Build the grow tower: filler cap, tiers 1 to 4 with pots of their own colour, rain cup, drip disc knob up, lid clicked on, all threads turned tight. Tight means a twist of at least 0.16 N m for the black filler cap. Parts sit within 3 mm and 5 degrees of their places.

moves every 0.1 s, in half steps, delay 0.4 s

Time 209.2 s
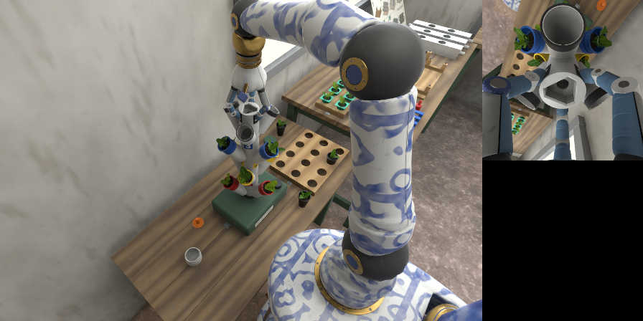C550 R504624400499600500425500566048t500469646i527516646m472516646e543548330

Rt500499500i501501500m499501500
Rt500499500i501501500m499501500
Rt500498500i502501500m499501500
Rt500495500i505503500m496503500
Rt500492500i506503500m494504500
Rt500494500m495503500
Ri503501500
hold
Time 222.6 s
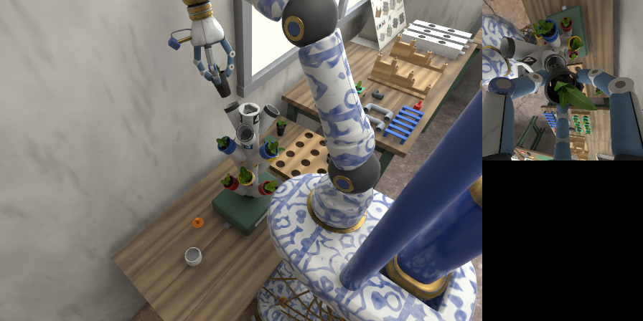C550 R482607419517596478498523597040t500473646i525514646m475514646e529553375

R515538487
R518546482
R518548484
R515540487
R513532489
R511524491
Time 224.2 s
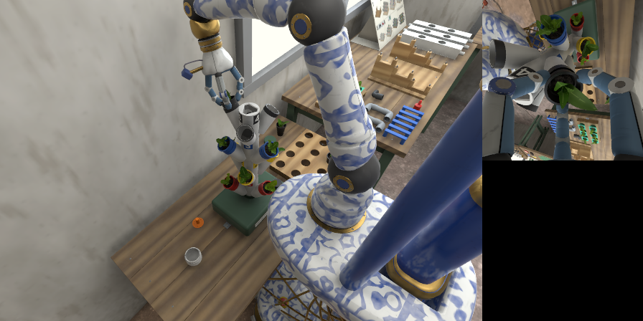C550 R489624413522594473499528596040t500473646i525514646m475514646e532551373

Rt500498500i501501500m499501500
Rt500498500i502501500m498501500
Rt500494500i505503500m495503500
hold
Rt500496500i503502500m497502500
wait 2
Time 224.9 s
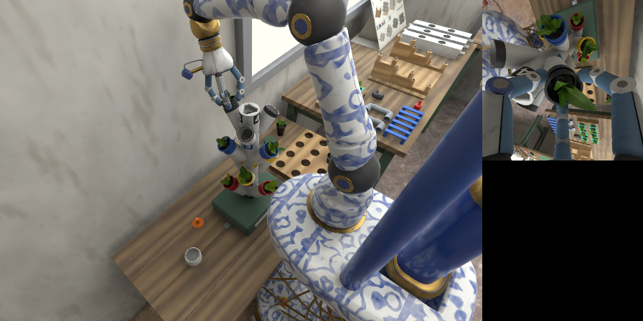C550 R489624413522594473499528596046t500469647i527515646m473515646e532551373

hold
R495484506
R489466513
R484458517
R486458519t500497500i502502500m498502500
R497458526502500502500t500495500i504503500m496503500
R516462538
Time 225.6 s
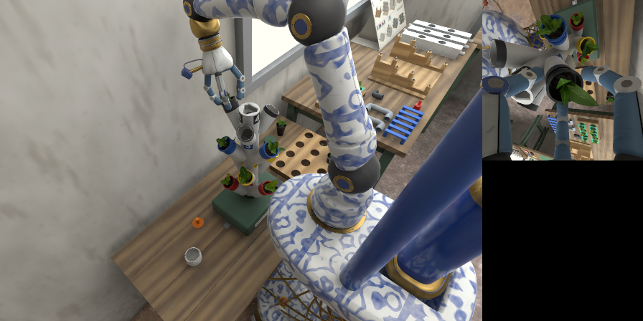C550 R488623413522594473499528596056t500464647i531518646m469518647e531551373

R549474557504500502500m497501500
R575488576506498505500
R592494583506498505500i501500500
R596498586506498505500
R594508587506498505500
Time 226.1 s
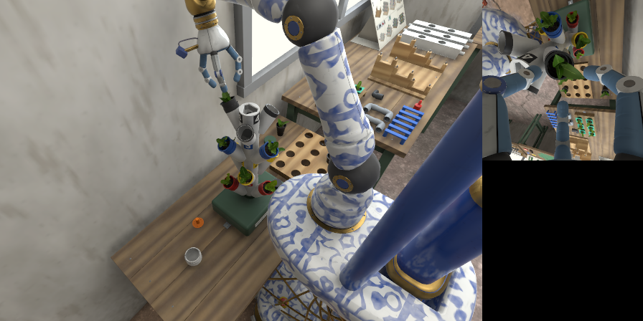C550 R487612420521594474499527596063t500460647i534520646m466520647e530553377

R592524589508498505500
R582546586508498505500
R572566581508498505500
R559586574508498505500
R546598567508498505500
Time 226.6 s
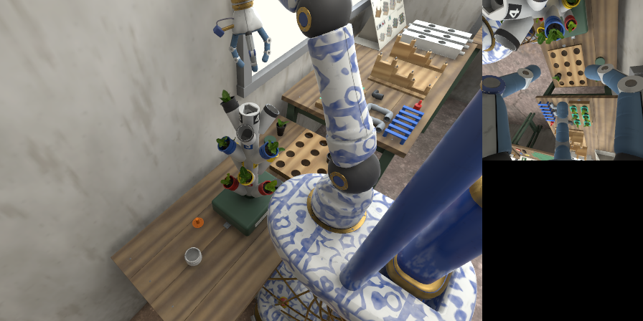C550 R513611444516597479496522598065t500459647i535520646m465520647e539554385

R534608560508498505500
R527614553508498505500
R521616550508498505500
R519618548508498505500
R519618548507498507500
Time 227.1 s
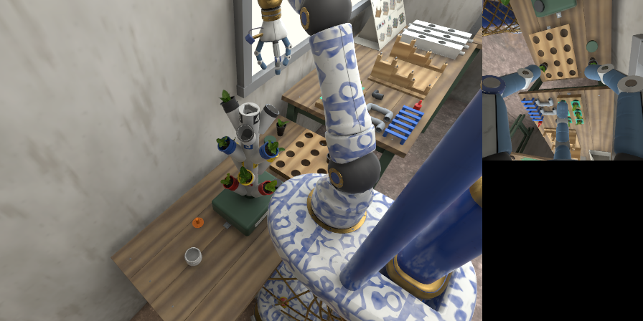C550 R529630463512598484494517598065t500459647i535520646m465520647e541559395

R521618550509498507500
R521618550510498505500
R519620548508498505500
R519620550507498507500
R519618550509498507500
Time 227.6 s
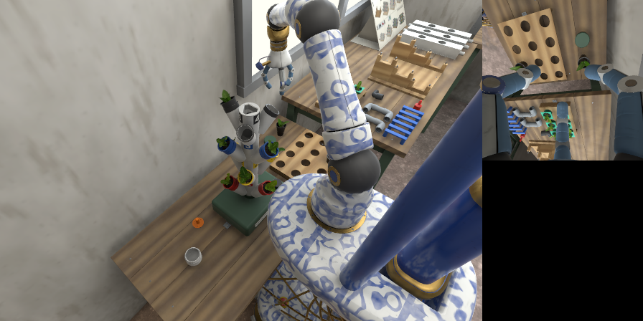C550 R536661477508599489491511599065t500459647i535520646m465520647e542571408

R518618546509498507500
R514612538507498507500
R508590523506498505500
R501564510506498503500
R498532502
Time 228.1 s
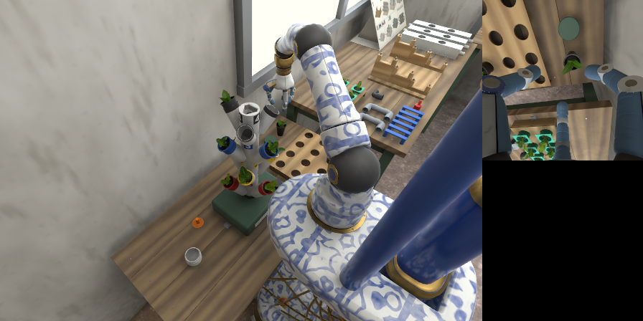C550 R543693491503600496489505599065t500459647i535520646m465520647e545591423

R498510500
hold
hold
hold
hold
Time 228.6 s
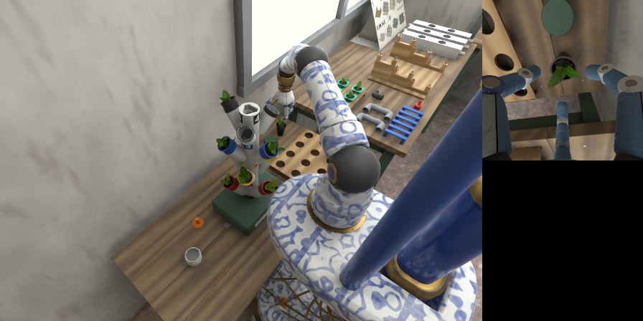C550 R545714497500600500487500599065t500459647i535520646m465520647e548607429

R502518502
R504538504t500503500i498499500m502499500
R502552502i497498500m504498500
R502552500t500506499i492495499m508495499
R500546500t500501500i499499500m501499500
R500536502t500499500m499501500
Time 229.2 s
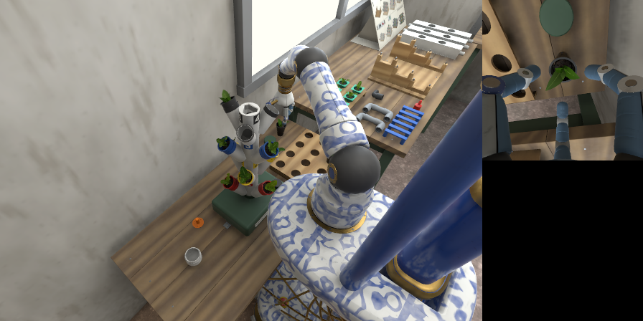C550 R545716497500600500487500599065t500459647i535520646m465520647e548608429

R500520500
hold
hold
Rt500502500i498499500m502499500
Rt500505500i496498500m504498500
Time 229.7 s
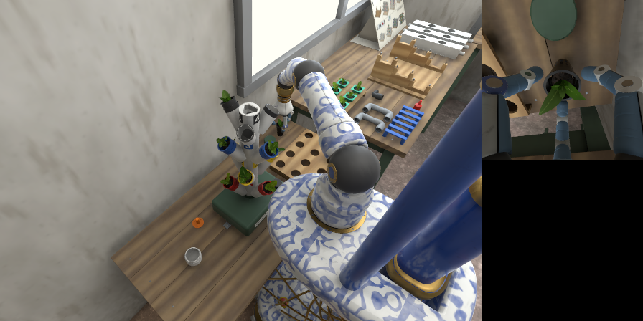C550 R545728497500600500487500599058t500463646i532518646m468518646e549619431

hold
Rt500504500i496498500m504498500
Rt500504500i496498500m504498500
Rt500504500i496498500m504498500
Rt500504500i496498500m504498500
Rt500504500i496498500m504498500
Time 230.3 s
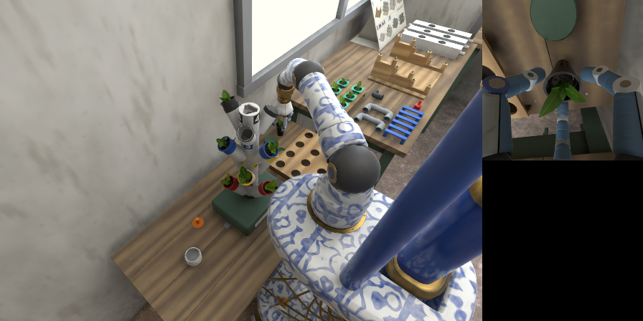C550 R545729497500600500487500599051t500467646i529517646m471517646e549619431

Rt500501500i499500500m501499500
Rt500503499i495497498m505497498
Rt500507497i491494496m509494496
Rt500508497i489493496m511493496
Rt500508497i490494496m510494496
hold
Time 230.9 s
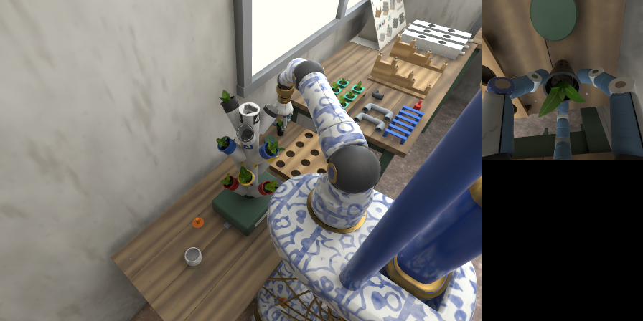C550 R545729497500600500487500599043t500471647i526515647m475515647e549619431

hold
R500476500
R500452500
R499436494500502500500
R499428486500502502500
R497414472497504506500
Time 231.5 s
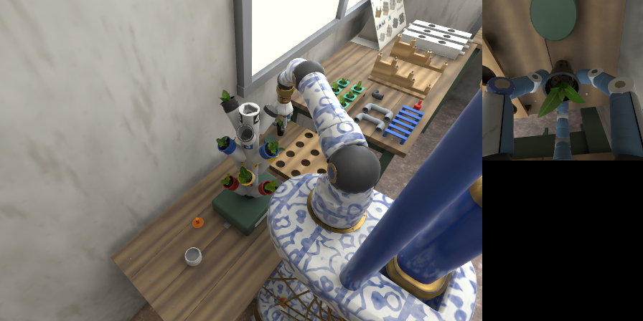C550 R545728497500600500488500599040t500472646i524514646m476514646e549619431

R493404453495506510500
R490400435495508510500
R491398425493508509500
R490398421493508511500
R488398420493508511500
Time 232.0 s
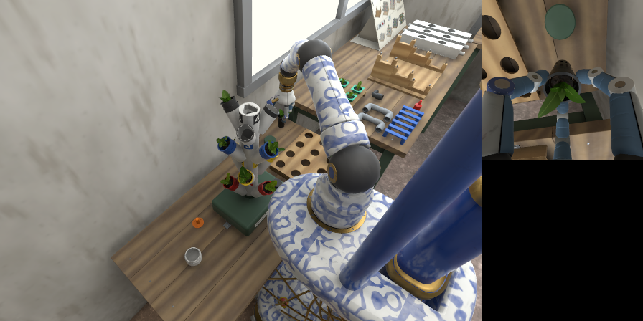C550 R545708493497600500490500599040t500472646i524514646m476514646e549602428

R488398420493508511500
R488398420493508511500
R490398419491508511500
R490396419491508511500
R488396420491508511500
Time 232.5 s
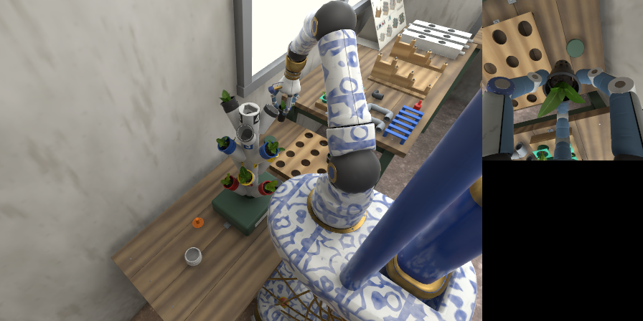C550 R541678470486599497498503600040t500472646i524514646m476514646e553567408

R487398422491508511500i490496496
R489398423491508511500
R490398421491508511500
R488398420491506511500
R488398420491506511500
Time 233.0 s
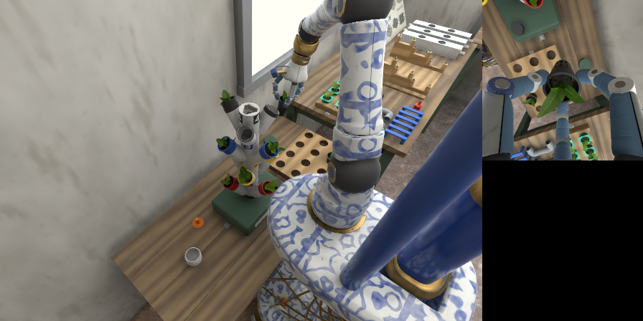C550 R538653451477597493504508600040t500472646i524514646m476514646e557552388

R488396420491508511500
R490396421491508511500
R487402422489508511500
R487412426489506511500
R487450445491504509500i491494497m511495496
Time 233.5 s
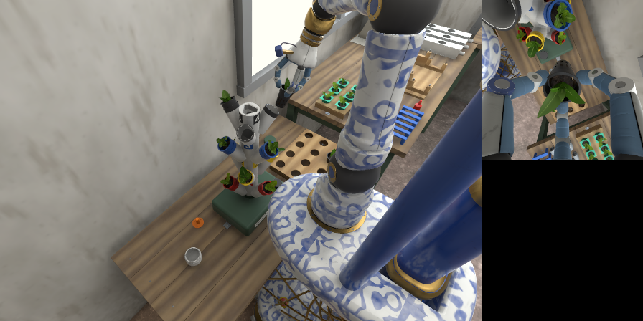C550 R534626429466594490510514598040t500472646i524514646m475514646e560542361

R489490465
R493506485496502502500
hold
R500500500
hold
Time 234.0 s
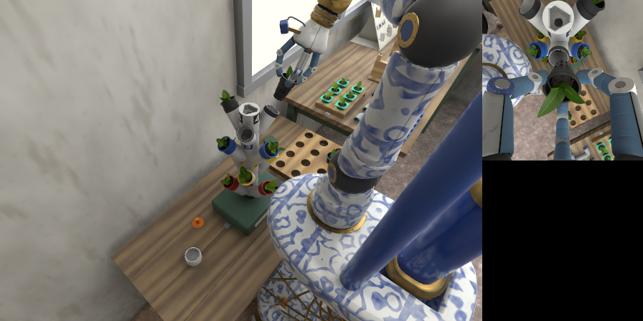C550 R530606411458590486514521597040t500472646i524514646m475514646e563542339

R498502500
R492518497
R485536492
R479546492
R479548492
R482540494
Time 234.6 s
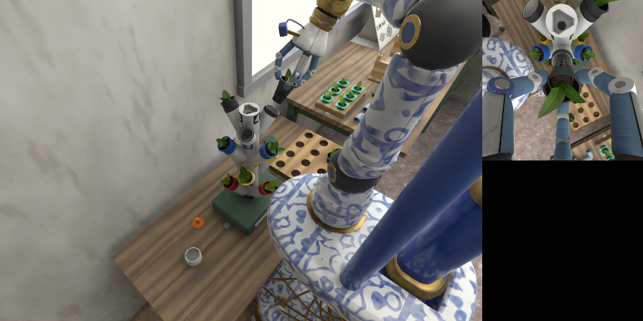C550 R530607409457589485515523596040t500472646i525514646m476515646e563542338

R486532495
R488524495
R490518497500498502500
R494516497497498508500i490496497m510493496
R496512498495500512500
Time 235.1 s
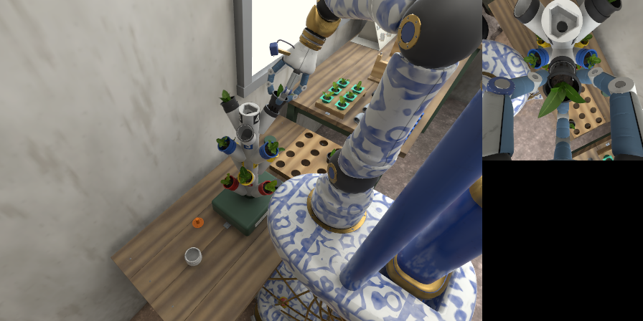C550 R525618408457589485515523596040t500472646i525514646m476515646e563542339

hold
R500502500500500504500
R500500500
hold
Rt500505498i493496497m508496497
